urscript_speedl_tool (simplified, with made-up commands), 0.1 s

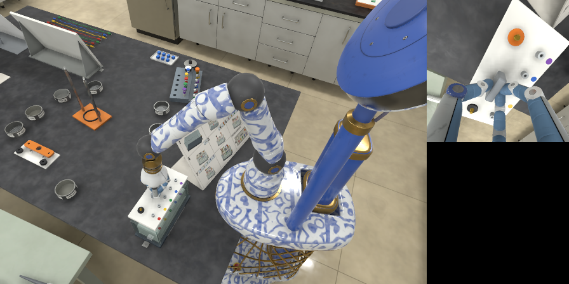R -171 919 508, -3 100 -2, 91 2 -41, 8, tips 0 -17 146, 5 8 142, -6 8 142. Base. Camera 1924, 3 78 63, 100 -4 0

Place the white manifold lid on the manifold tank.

speedl(in_tool([0.018, 0.003, 0.014, 0.00, 0.00, 0.00]), a=5)
rq_move(255)
set_thumb([0.000, 0.000, 0.000])
set_index([0.000, 0.000, 0.000])
set_middle([0.000, 0.000, 0.000])
set_base([0.000, 0.000, 0.00])
